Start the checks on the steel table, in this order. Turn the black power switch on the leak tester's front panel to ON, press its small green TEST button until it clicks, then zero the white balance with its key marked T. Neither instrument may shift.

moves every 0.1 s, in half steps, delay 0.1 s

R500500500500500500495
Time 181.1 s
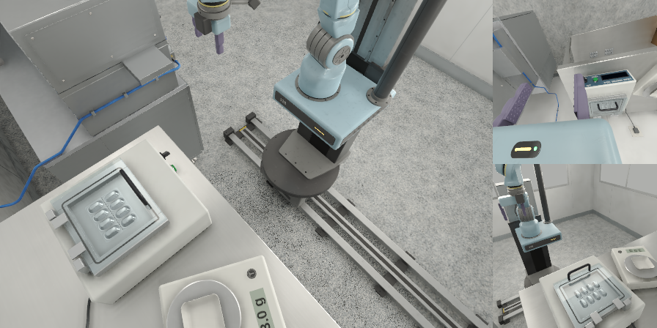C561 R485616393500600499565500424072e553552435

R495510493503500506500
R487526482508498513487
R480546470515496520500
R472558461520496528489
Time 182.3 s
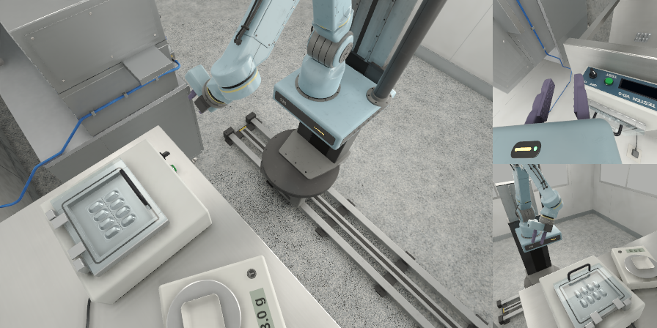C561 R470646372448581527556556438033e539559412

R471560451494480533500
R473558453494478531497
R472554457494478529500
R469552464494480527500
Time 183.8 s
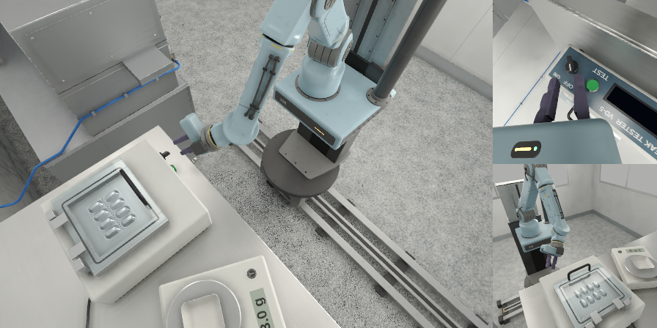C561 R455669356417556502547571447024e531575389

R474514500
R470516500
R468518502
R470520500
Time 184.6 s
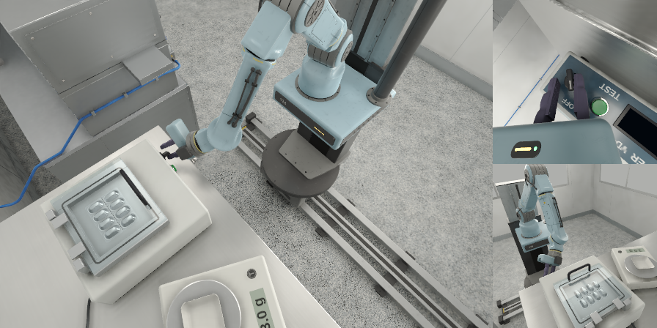C561 R444675356417555502546571446023e523581386

R496498503
hold
hold
R498498500498500500500
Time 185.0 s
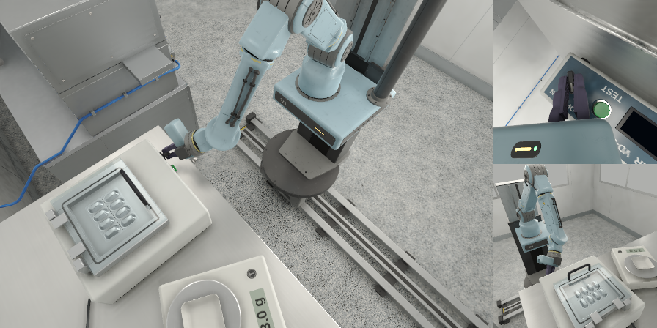C561 R444675357417556502546571446009e523581386

R498498500493500493497
R498498500486498486500
R500498500477498481500
R500498500473500478500
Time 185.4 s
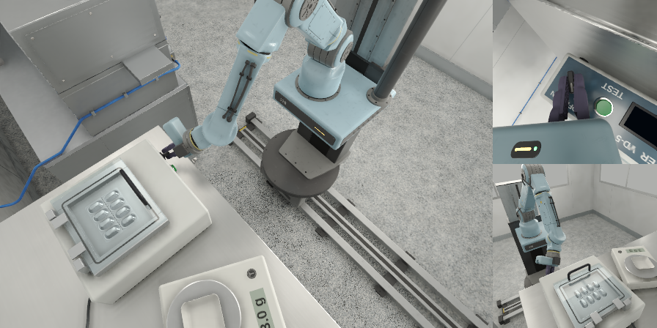C561 R444675357421561497551563441009e521580389

R500498500472500476500
R500498500472500476500
R500498500472500476500
R500498500470500476500
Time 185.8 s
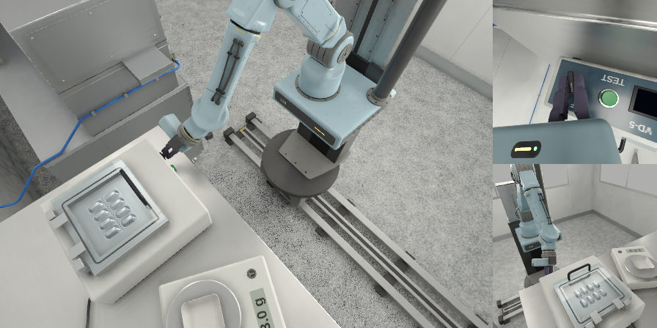C561 R444675356433572483560539430009e517576399

R500498500470500474500
R502498500472498474500
R502496500472498476500
R502496500472500476500
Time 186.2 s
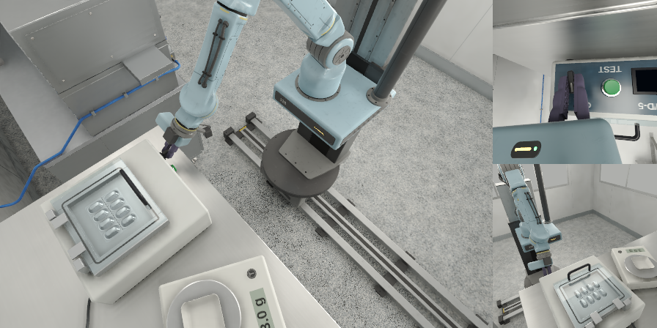C561 R444675356445578469564515425009e511575410

R502496500472500476500
R502496500470500476500
R502496500470498474500
R502496500470498476500
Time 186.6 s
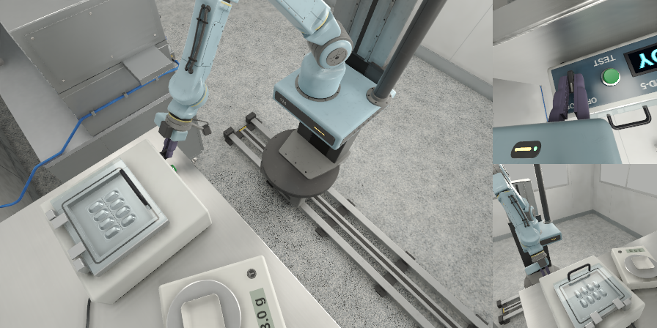C561 R444675356461578450564483425009e501577425

R502494498470498476500
R502494498472498476500
R502494498472500476500
R502494498470500476500
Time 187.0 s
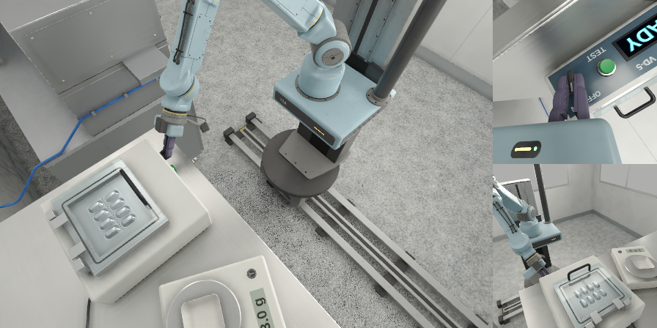C561 R444674356474572436560460430009e493583437

R502494498470498476500
R502494498472498476500
R502494500479498481503
R502494500484498486497
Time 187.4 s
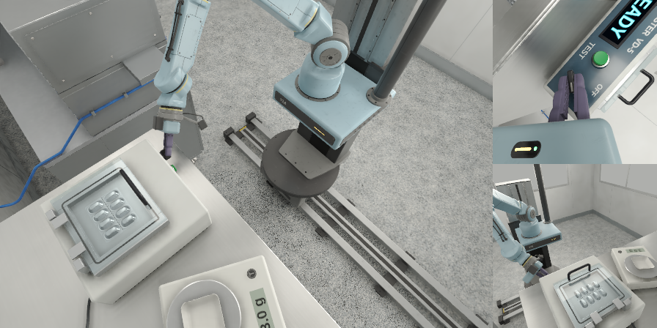C561 R444674356488560421549434443009e487590446

hold
R500500500497500496496
R502498500500500500500
hold
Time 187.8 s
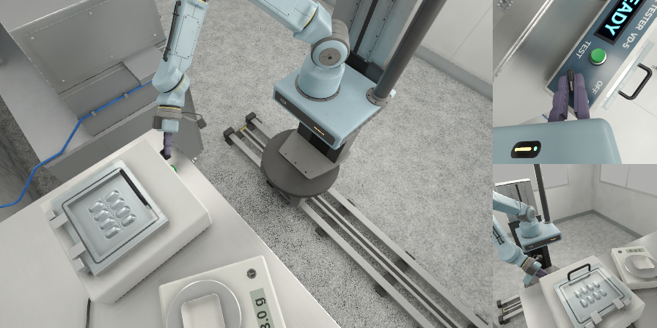C561 R444674356491556418545429446009e485592448

hold
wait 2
R500500500500500500497
hold
hold
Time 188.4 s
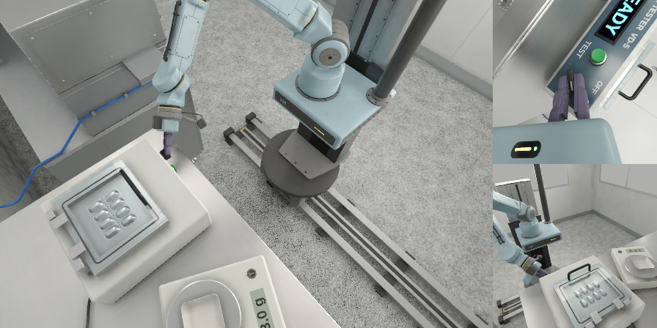C561 R444674356490557418546430446009e485592448

hold
R500500500500500500511
hold
hold
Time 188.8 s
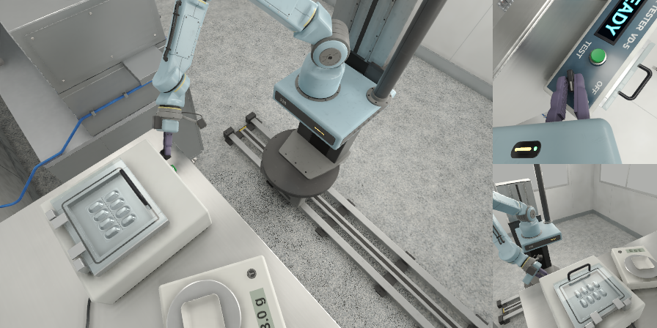C561 R444674356490557418546430446016e485592448

hold
hold
R506498503
R517496510
R526494515500500502500
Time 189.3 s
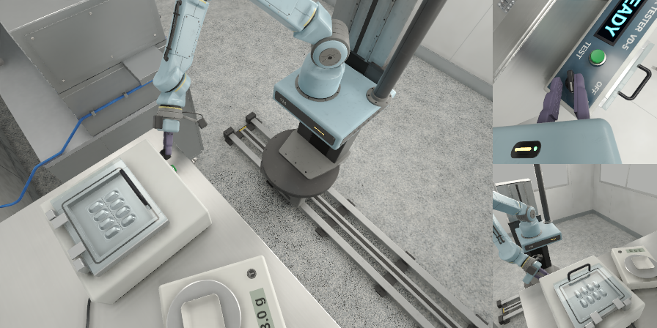C561 R445674356490557418546430446020e486592448

R531494518505500507490
R533496502514498510500
R535500477522494513484
R532502457528494514500
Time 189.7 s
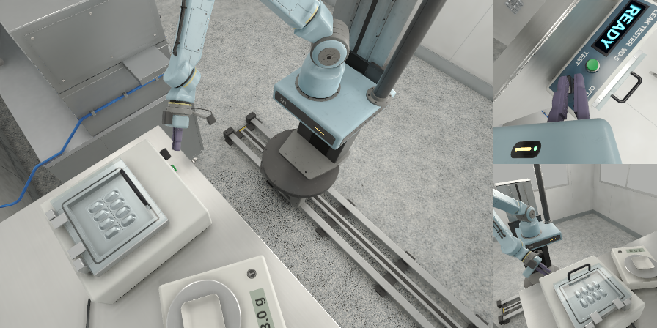C561 R452673358488561422550436442008e489588451

R526502454530494514500
R510500458524496513500
R493500467518498512500
R485500482511500509500
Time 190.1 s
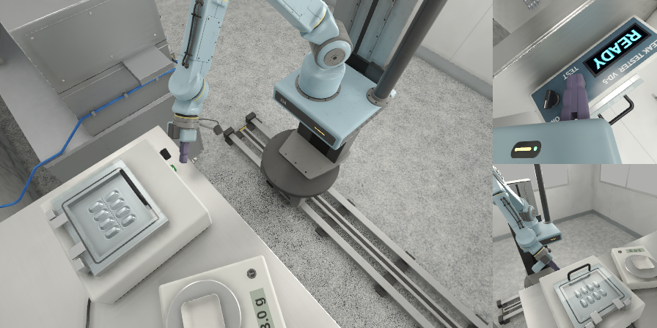C561 R456673349483573434558453433000e497579432

hold
hold
hold
R498502498
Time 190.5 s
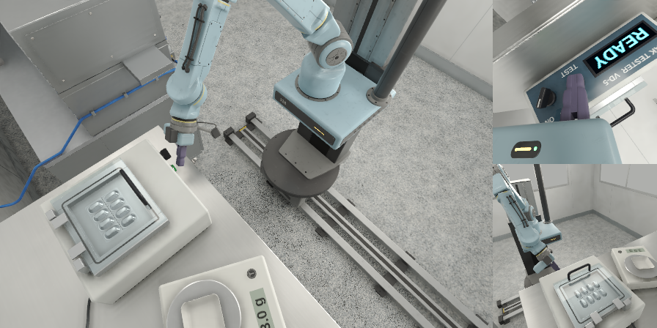C561 R454673347481575437559457432000e500578425

R494504497500502502500
R489504495
R491502495500502500500
R493502495
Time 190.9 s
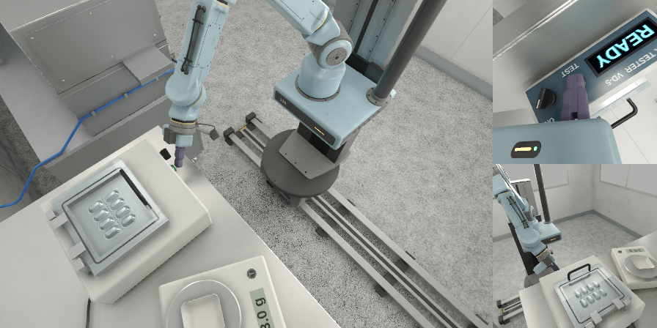C561 R453673346480575437559458431000e500579425

R493500495
R493500495
R493500495
R493500495
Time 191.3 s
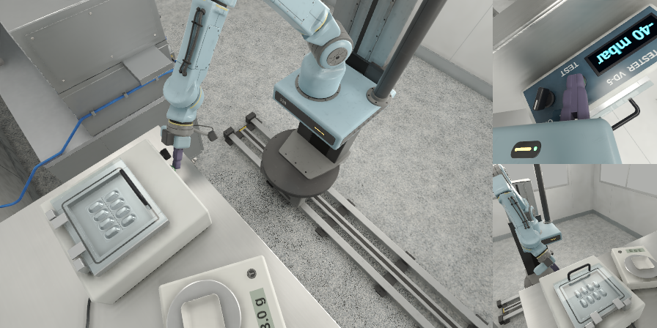C561 R452673345480575437559458431000e500579423

R500500500
hold
hold
hold
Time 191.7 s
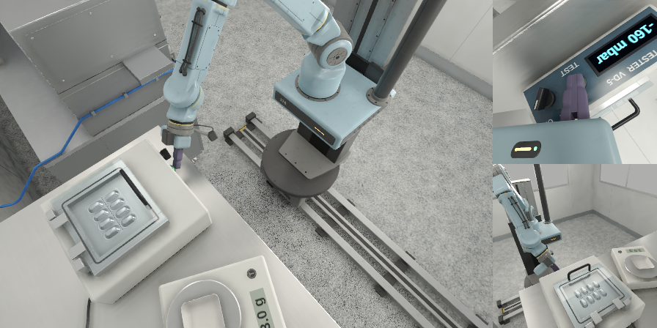C561 R452673346480575437559458431000e500579423

hold
hold
R505500503
R511500509
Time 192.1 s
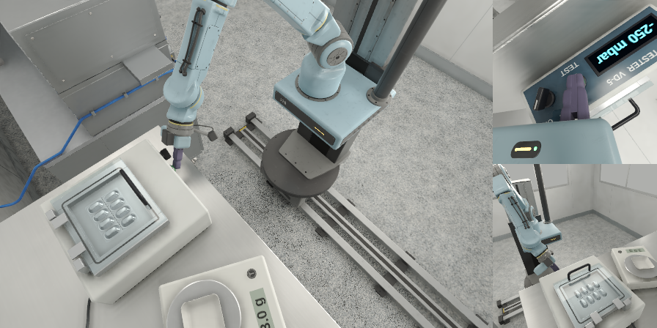C561 R452673346480575437559458431000e500579423

R516500514
R518500516
R514498510
hold
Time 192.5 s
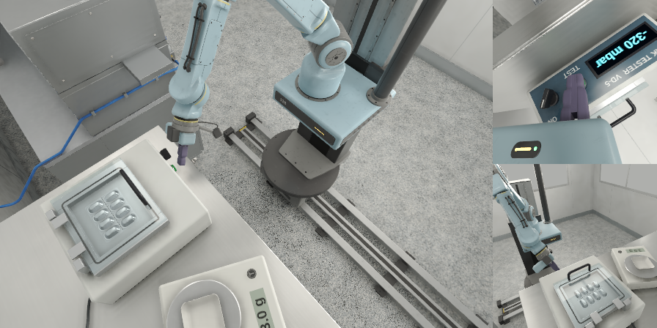C561 R455673348480575437559458431000e500578427

hold
hold
R522492495503494504500
R545484488505488507500
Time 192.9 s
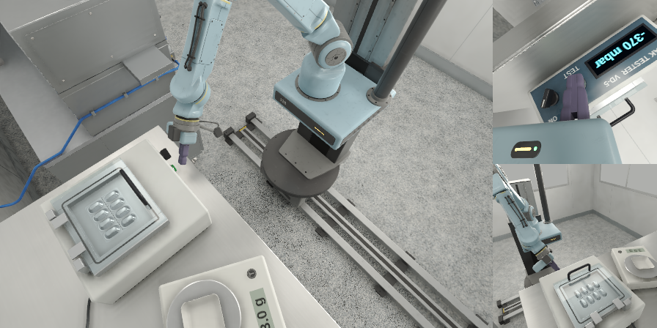C561 R455673349480575437559458431000e500578428

R556480470505482509500
R558486454506476511500
R562488437508472515500
R565488430508472515500e544488437
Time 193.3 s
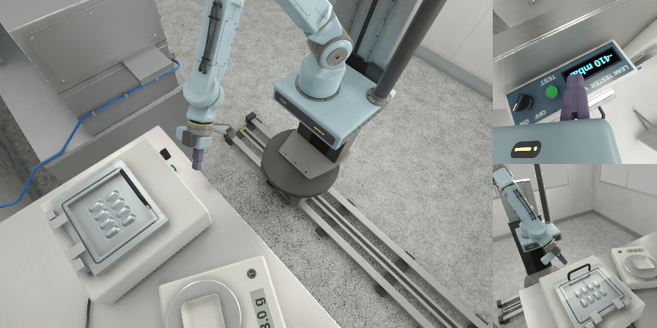C561 R468669341483576438572466439000e506574423

R562486423508472513500e549490431
R555486418508474513500e554494422
R549486415508474513500e558500419
R544486411508474515500e558506421
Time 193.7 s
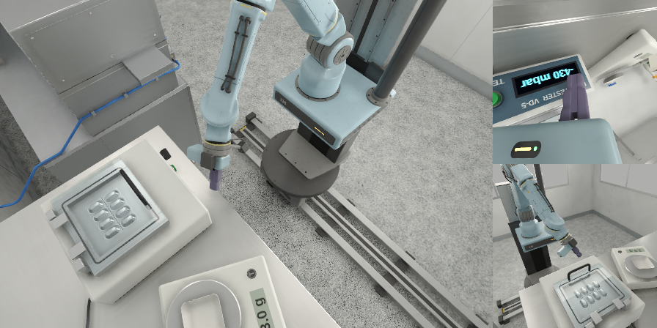C561 R481666324488578439586478454000e516571408

R538484410508476515500e554512424
R534484409508478513500
R532484407508476511500
R532486407506476513500
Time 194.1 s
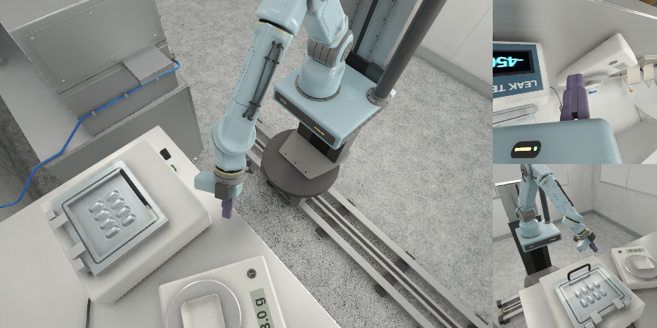C561 R489663306491580441594488468000e528574392

R530490409506474515500
R530496411508474513500
R531512415505484507500
R532528421501494504500
